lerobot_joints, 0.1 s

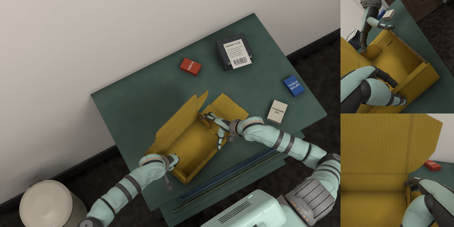R joints 10 43 -17 116 61 -60 73, 454 -192 833, 4 66 -75, 98 -16 -9, 81, tips 15 -31 89, 19 110 90, 0 112 90. L joints 75 37 -82 99 85 -58 24, 430 -2 829, -5 17 -98, -29 94 18, 1, tips 12 -36 105, 14 -62 105, 5 -38 52. Torso joints 248. Base. Camera 37 166 2469, 33 -16 -93, -56 -82 -5
{"right_j1.pos": 9.9, "right_j2.pos": 43.0, "right_j3.pos": -16.7, "right_j4.pos": 115.6, "right_j5.pos": 60.6, "right_j6.pos": -60.0, "right_j7.pos": 73.4, "right_grip.pos": 100, "right_thumb_x.pos": 14.8, "right_thumb_y.pos": -31.4, "right_thumb_z.pos": 88.6, "right_index_x.pos": 19.5, "right_index_y.pos": 109.8, "right_index_z.pos": 89.7, "right_middle_x.pos": -0.2, "right_middle_y.pos": 111.8, "right_middle_z.pos": 89.7, "left_j1.pos": 75.1, "left_j2.pos": 37.2, "left_j3.pos": -82.1, "left_j4.pos": 99.4, "left_j5.pos": 85.1, "left_j6.pos": -58.5, "left_j7.pos": 23.8, "left_grip.pos": 1, "left_thumb_x.pos": 11.7, "left_thumb_y.pos": -36.1, "left_thumb_z.pos": 105.5, "left_index_x.pos": 14.5, "left_index_y.pos": -61.5, "left_index_z.pos": 104.7, "left_middle_x.pos": 5.2, "left_middle_y.pos": -37.9, "left_middle_z.pos": 52.2, "t1.pos": 247.6, "forward.pos": 0.0, "left.pos": 0.0, "turn_left.pos": 0.0}

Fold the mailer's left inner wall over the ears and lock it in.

{"right_j1.pos": 9.7, "right_j2.pos": 42.5, "right_j3.pos": -17.2, "right_j4.pos": 114.4, "right_j5.pos": 61.4, "right_j6.pos": -58.3, "right_j7.pos": 71.6, "right_grip.pos": 100, "right_thumb_x.pos": 8.6, "right_thumb_y.pos": -28.5, "right_thumb_z.pos": 90.4, "right_index_x.pos": -5.5, "right_index_y.pos": 116.4, "right_index_z.pos": 76.3, "right_middle_x.pos": 17.4, "right_middle_y.pos": 77.6, "right_middle_z.pos": 98.0, "left_j1.pos": 71.8, "left_j2.pos": 39.5, "left_j3.pos": -80.2, "left_j4.pos": 101.7, "left_j5.pos": 80.5, "left_j6.pos": -53.5, "left_j7.pos": 22.2, "left_grip.pos": 0, "left_thumb_x.pos": 17.3, "left_thumb_y.pos": -73.9, "left_thumb_z.pos": 84.5, "left_index_x.pos": 16.8, "left_index_y.pos": -31.3, "left_index_z.pos": 92.7, "left_middle_x.pos": 5.2, "left_middle_y.pos": -37.8, "left_middle_z.pos": 53.0, "t1.pos": 247.2, "forward.pos": -0.1, "left.pos": 0.1, "turn_left.pos": 0.0}
